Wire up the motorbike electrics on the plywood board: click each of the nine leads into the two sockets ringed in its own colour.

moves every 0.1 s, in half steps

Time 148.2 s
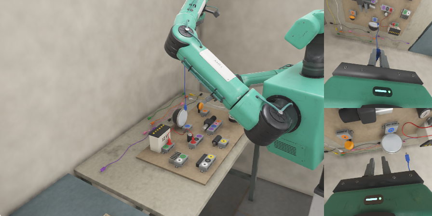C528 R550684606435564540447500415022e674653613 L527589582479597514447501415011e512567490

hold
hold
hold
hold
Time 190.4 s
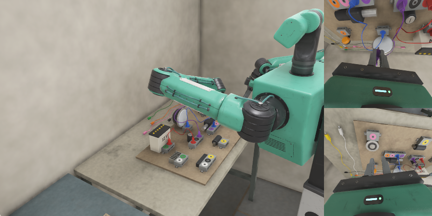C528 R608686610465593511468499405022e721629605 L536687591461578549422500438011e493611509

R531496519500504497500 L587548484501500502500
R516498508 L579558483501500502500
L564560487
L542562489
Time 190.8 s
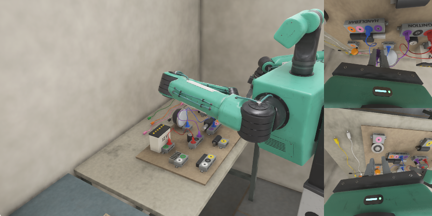C528 R615686614467594512466499406022e725628602 L556700587460577550422500438011e503621519

L522556493e523536520
L509542495e513528510
L502526496e505520503
L500514497e505510503
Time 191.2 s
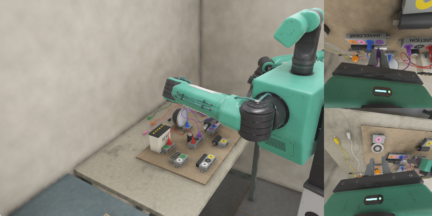C528 R614686614467594512466500406022e725627602 L559710587460577550422500438011e506627522

L500504497e505504503
hold
hold
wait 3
R498498497 L498498497
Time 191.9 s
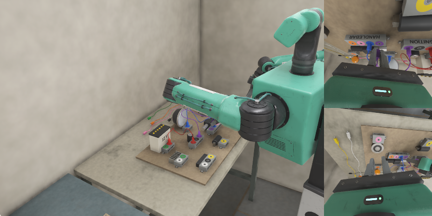C528 R614686614467594512466500406022e725627602 L559710587460577550422500438011e506627522

hold
R499498496 L499498498
hold
hold
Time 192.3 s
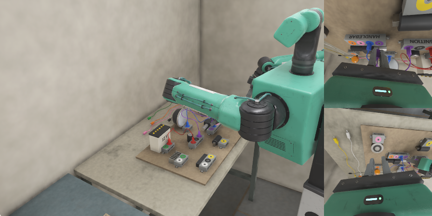C528 R614686614467594512466500406022e725627602 L558710587460577550422500438011e506627522

L499508496
L498520494
L491524502
L489520509
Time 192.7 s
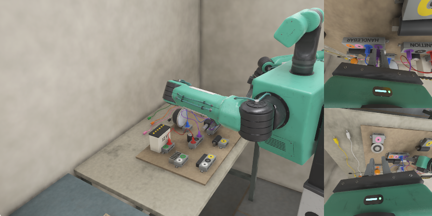C528 R614686614467594512466500406022e725627602 L557715587460577550422500438011e506630521

L495516507
L500514497
L500512497
hold
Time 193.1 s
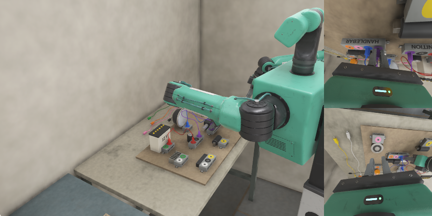C528 R614686613467594512466500406022e725627602 L557716588460576551422500438011e506632522

hold
L499520498
L500530497e505512503
L500526497e505510503
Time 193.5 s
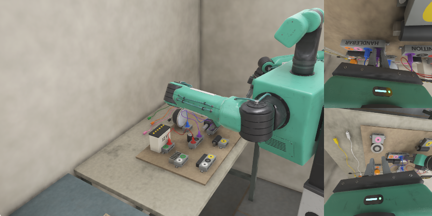C528 R614686613467594512466500406022e725627602 L557717588459576551422500438011e507632522

L500522497
hold
hold
L500508497
L500498497
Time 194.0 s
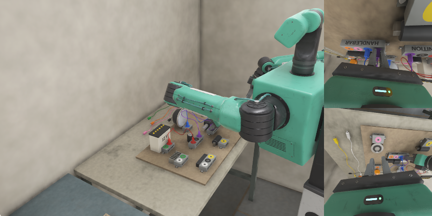C528 R614686613467594512466500406022e725628602 L557717588459576551422500438011e507632522

L500496497
hold
hold
L500496497
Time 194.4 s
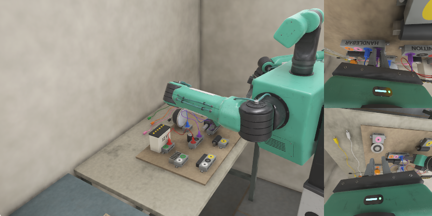C528 R614686614467594512466500406022e725627602 L557717588460577550422500438011e506632522

L500496497501500502511
hold
hold
hold
L501496494
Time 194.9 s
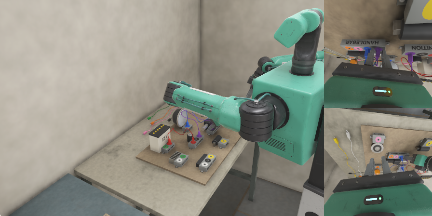C528 R614686614467594512466500406022e725627602 L557717588460577550422500438022e507632522

L507478487
L515456478499500498500
L520432474496500495500e492456496
L518414475492500493500e487444493
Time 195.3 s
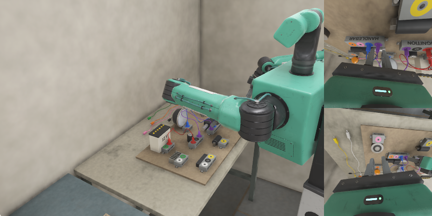C528 R614686614467594512466500406022e725627602 L560708584461578549422500438022e505626521

Re495498504 L513412482490500490500e484444487
L507422489487500490500e482452484
L502442496488500492500e487466487
L500460497492500493500
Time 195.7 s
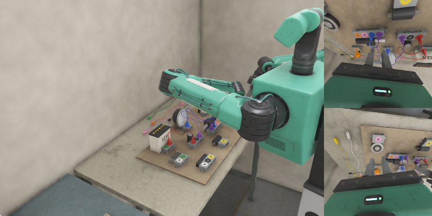C528 R614686614467594512466500406022e725627602 L562692582467584542421500438022e502616518

L500480497
hold
hold
hold
hold
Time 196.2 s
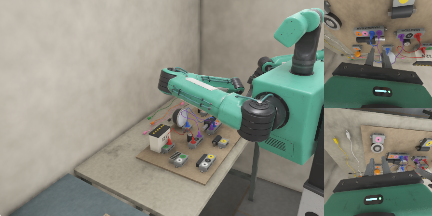C528 R614686614467594512466500406022e725627602 L562690582468585541421500438022e501615518

B502498500
B508490500
B517480500
B525470500
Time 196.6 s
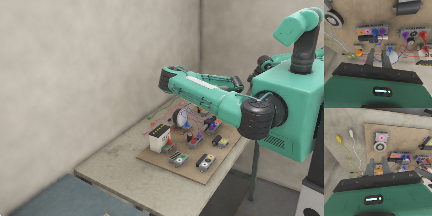C528 R615685620467594512466500406022e725627608 L563689588468585542421501438022e502615523

B531462500
L501500502 B536455500
B539452500
B539451500
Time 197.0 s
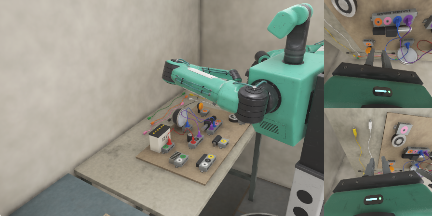C528 R619686646467594512466499406022e729627631 L567690614468585541421500438022e506615546

B538453500
B535457500
B530463499
B524471500
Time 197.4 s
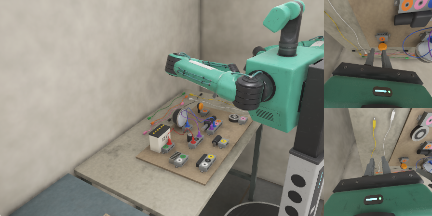C528 R623686668467594511466499406022e733627654 L571690636468585541421500438022e510615570

B516481500
hold
hold
hold
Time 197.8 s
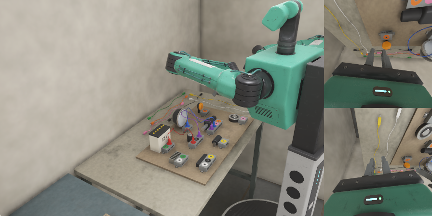C528 R624686671467594512466500406022e734627660 L571689639468585541421500438022e511614576

hold
hold
hold
hold
